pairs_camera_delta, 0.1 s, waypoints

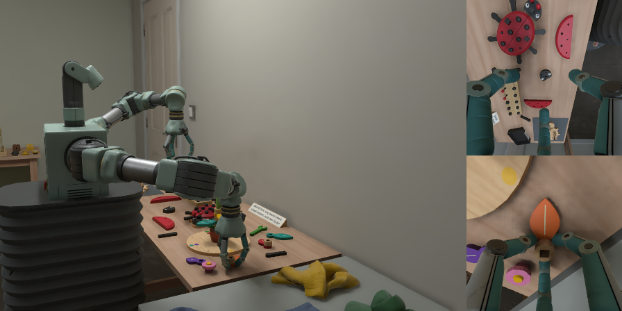R -9 327 1267, -1 99 17, 59 14 -79, 25, tips 0 -20 146, 17 11 147, -18 11 146. L -231 1 1693, 0 99 17, -53 14 -84, 81, tips 0 48 147, 42 -24 146, -42 -24 147. Base. Camera 549, 1 -99 -17

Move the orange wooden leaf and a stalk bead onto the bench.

R: position x=+0 y=+3 z=+0 rotation rx=+0.1 ry=+0.0 rz=-0.1 grip=+3 thumb thumb_x=+0 thumb_y=-2 thumb_z=+0 index index_x=+2 index_y=+1 index_z=+0 middle middle_x=-2 middle_y=+1 middle_z=+0 | L: position x=+0 y=+0 z=+0 rotation rx=-0.1 ry=-0.4 rz=+0.0 grip=+1 thumb thumb_x=+0 thumb_y=+0 thumb_z=+0 index index_x=+0 index_y=+0 index_z=+0 middle middle_x=+0 middle_y=+0 middle_z=+0 | base forward=+0 left=+0 turn_left=+0.0
